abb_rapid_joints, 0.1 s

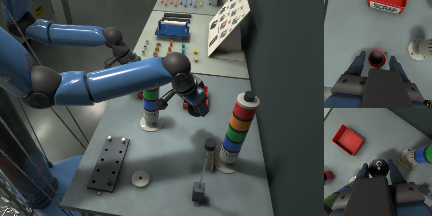R joints -19 22 77 12 -72 -25, 620 19 969, 35 33 -87, 68 -73 0, 55. L joints 4 -21 110 4 -60 -8, 407 227 886, 48 -2 -88, -4 -100 0, 68. Torso joints 815. Base. Camera 544 -560 1503, -5 72 -69, 100 9 2
T_ROB_R: MoveAbsJ [-19.3,21.7,76.5,11.8,-71.7,-24.9], vmax, fine, tool0;
T_ROB_R: g_MoveTo 54.6;
T_ROB_L: MoveAbsJ [4.3,-21.1,109.6,3.8,-59.9,-7.8], vmax, fine, tool0;
T_ROB_L: g_MoveTo 68.4;
Set_torso [815.1];
Set_base [0.0,0.0,0.0];

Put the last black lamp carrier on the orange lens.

T_ROB_R: MoveAbsJ [-18.7,21.1,82.4,15.6,-79.0,-33.1], vmax, fine, tool0;
T_ROB_R: g_MoveTo 48.7;
Set_base [0.1,-0.1,0.0];
